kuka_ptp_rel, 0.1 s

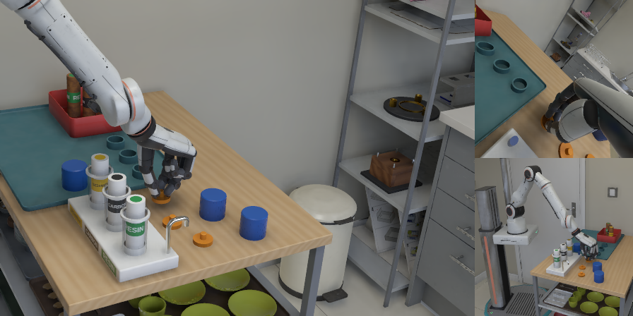R joints 26 32 110 74 18 -102, 647 -204 45, 0 1 -100, 100 -2 0, 4, tips 21 53 176, 33 77 178, 9 79 177, -14 58 86, -30 57 77. Torso joints 556. Base. Camera -385 -1318 915, 67 58 -46, 68 -73 8

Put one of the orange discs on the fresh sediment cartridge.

PTP_REL {A1 0.08, A2 -3.04, A3 1.60, A4 -4.76, A5 0.28, A6 5.10}
GRIP(0.0)
SET_ring({ring_x 0.1, ring_y 0.3, ring_z -1.8})
SET_little({little_x -0.5, little_y 0.6, little_z -1.6})
